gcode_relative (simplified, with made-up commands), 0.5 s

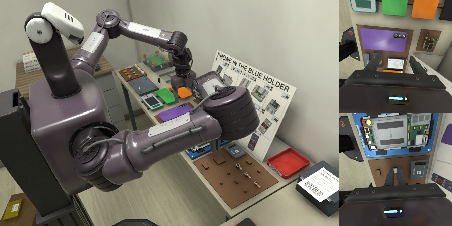R 472 -96 52, 1 -1 -100, 100 0 1, 8. L 527 222 96, -1 0 -100, 100 0 -1, 81. Base. Camera 75 -651 723, 31 75 -58, 88 -45 -11

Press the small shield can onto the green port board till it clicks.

T1 G91 G1 X-48.0 Y83.0 Z-6.3 A0.0 B0.0 C0.0 S5.6
T2 G91 G1 X0.0 Y0.3 Z-0.1
